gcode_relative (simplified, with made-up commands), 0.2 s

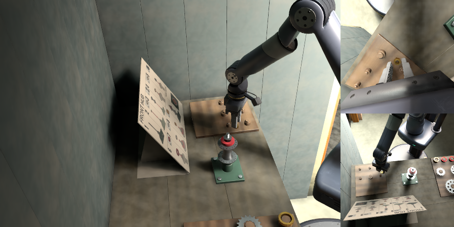R 528 38 840, 1 -1 -100, -25 97 -1, 27. Camera -61 926 1727, 58 -54 -62, -73 -68 -9

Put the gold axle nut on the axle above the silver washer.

G91 G1 X0.0 Y-0.4 Z-8.8
